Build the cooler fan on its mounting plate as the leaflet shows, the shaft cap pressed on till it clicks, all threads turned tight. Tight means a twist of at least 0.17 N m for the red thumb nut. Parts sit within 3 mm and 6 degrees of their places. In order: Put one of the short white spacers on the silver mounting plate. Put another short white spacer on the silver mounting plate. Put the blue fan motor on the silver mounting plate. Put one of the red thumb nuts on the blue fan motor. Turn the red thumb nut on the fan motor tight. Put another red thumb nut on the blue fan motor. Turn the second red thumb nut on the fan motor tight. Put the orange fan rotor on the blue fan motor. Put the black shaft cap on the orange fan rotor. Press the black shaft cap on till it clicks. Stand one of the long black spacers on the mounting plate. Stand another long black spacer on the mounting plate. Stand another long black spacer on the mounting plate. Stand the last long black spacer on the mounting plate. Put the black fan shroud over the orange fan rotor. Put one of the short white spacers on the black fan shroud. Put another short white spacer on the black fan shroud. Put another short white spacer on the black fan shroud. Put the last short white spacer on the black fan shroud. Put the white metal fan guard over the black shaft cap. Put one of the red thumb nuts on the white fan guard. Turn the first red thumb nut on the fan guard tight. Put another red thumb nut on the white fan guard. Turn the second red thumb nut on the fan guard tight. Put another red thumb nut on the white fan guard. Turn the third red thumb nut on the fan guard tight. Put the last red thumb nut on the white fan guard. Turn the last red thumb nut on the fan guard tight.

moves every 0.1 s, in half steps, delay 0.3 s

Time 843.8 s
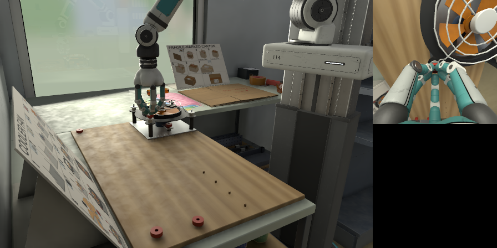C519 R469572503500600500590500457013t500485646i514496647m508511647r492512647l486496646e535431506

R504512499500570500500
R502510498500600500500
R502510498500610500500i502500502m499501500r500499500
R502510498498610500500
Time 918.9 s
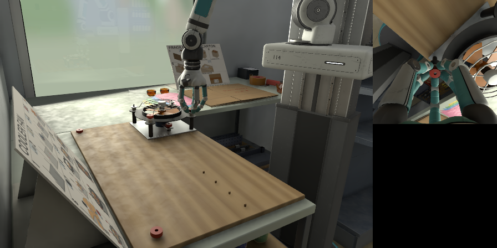C519 R506576524500600500465500594022t500482647i518494647m510517648r488516648l482494647e547420518

Rt500514492i481506488m488481487r514481488l520506488
Rt500517490i476508484m486477483r516478484l524508484
R502500500500506500500
R500500500500516500500i478509485r516480484l523507485
R500498500500522500500t500514492i482509488m488481487r513483487l520505488
R500498498500524500500t500512493i484509490m489484489r512485489l518503490
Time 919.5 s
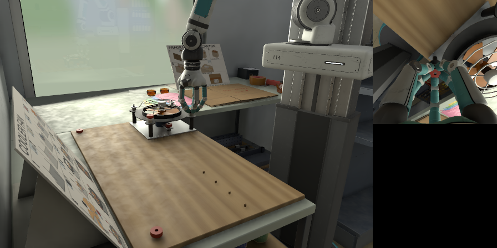C519 R506576524500600500466500594018t500484646i515494646m509515647r489514647l484495646e547420518

R500498498500524500500t500514492i482510488m487482487r512482487l520503488
R500498500500526502500t500515491i480511486m484481485r513480486l523504486
R500498500500526502500t500516491i478512485m482481484r512478485l524504485
R500498500500526500500l524503485
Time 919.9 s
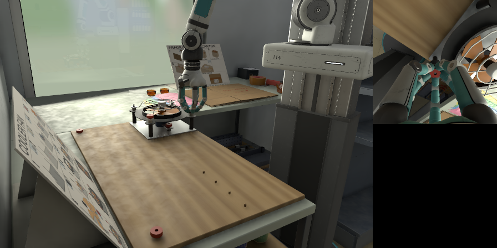C519 R506576524500600500483500599018t500484646i516493646m511514647r491515647l483496646e547420518

R500498500500524500500t500516490
R500498500500524500500i479513484m479483483r510477484l523502485
R500498500500526500500r508477485
R500498500500526500500m477485483r507476485l523501486
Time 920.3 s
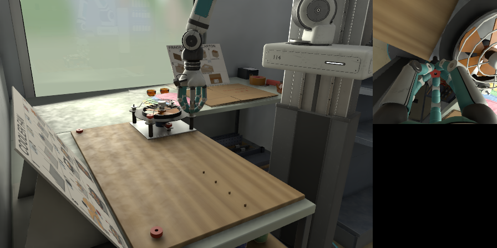C519 R506576524500600500501500600018t500484646i516493646m513512647r493516647l484496646e547420518

R500498500500526500500
R500498500500526500500i481516485m475486483r506475485l523499486
R502498500500520500500t501516490r505474485l523498486
Ri483517487m474487484r504473485l524497486
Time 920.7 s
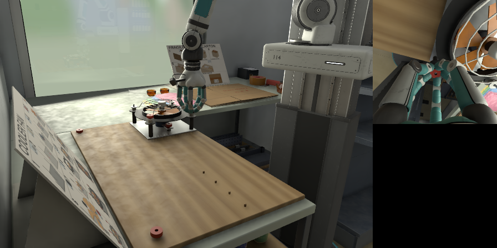C519 R506576524500600500518500598018t500484646i514492646m514511647r494517646l484497646e547420518

Rt501516490m473488483r504472484l525496485
Rt501516490i485518487r503472484
Rt501515491i485516487m475488484r504473484l525497485
Rt500508496i492506495m489492493r504488494l512500494
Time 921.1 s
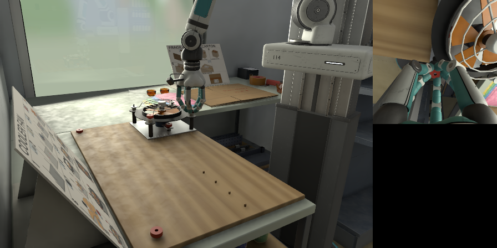C519 R506576524500600500526500597018t500484646i513492645m513511646r494517646l483496646e547420518

Rt500499500i500499500m500499500r501500500l500501500
Rm500501500r500501500
Ri501501500m499501500r499500500l499500500
Rt500500499m499501499r498500499l499499499
Rt500499499i501501499m499502499
Rt500496499i504500499m500504499r496502499l497498499
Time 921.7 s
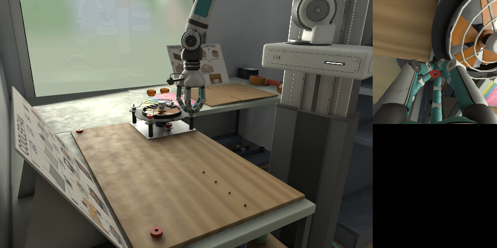C519 R506576524500600500527500596022t500482647i515490646m516512647r494519647l482497646e547420518

Rr496502500l497498500
Rm500504500r498502501l498499501
Rt500500501i501500501m500501501
Rt500500501i501501501m499501501r499499501l500499501
Ri502502501m498501500r498498500
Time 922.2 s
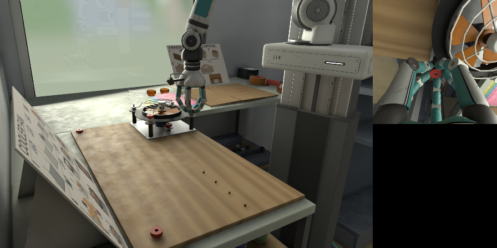C519 R506576524500600500527500596028t500479645i518490645m516515646r491521646l479495645e547420518

Rt500499500r497497500l500498500
Rm498501500
Ri501501501m499501500
R500492500
R500480500t500499500i502501500m500501500
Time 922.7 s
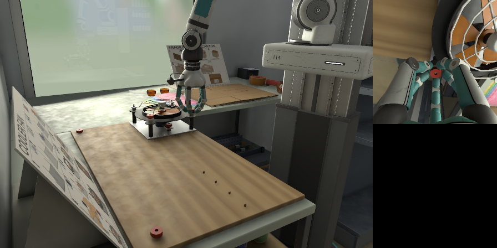C519 R506576524500600500527500596028t500478646i520492646m514517646r488519647l479494647e547420518

R500468488500498500500t500497500i504500500m501503500r498502500l497499500
R499458467500490500500i503499500
R494464438500482500500m501502500
R490480411500474500500
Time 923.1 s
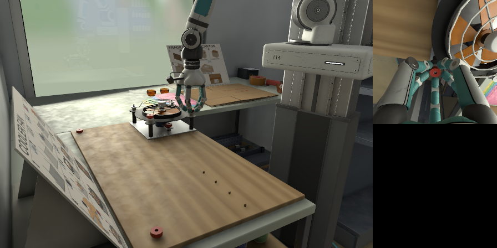C519 R506574523500600500527500596029t500477646i521493647m514518647r487519647l479493646e549418517

R486494397500468500500
R485500394498468500500
R486504395498468500500
R486504395498468500500
